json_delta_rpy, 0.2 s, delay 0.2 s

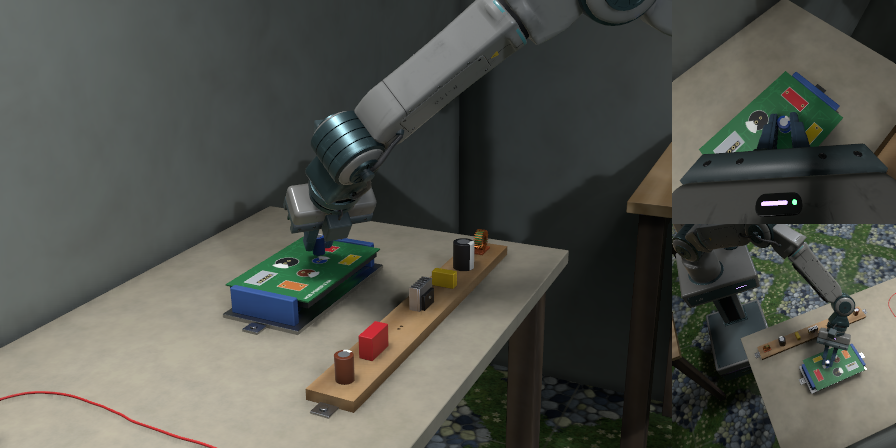R 651 354 72, 52 -40 -75, -61 -79 0, 17. Camera -1 1240 490, 54 -77 -34, -83 -56 -4

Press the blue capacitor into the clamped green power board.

{"arm": {"position": {"x": -0.1, "y": -0.3, "z": -5.2}, "grip": 0.00}}
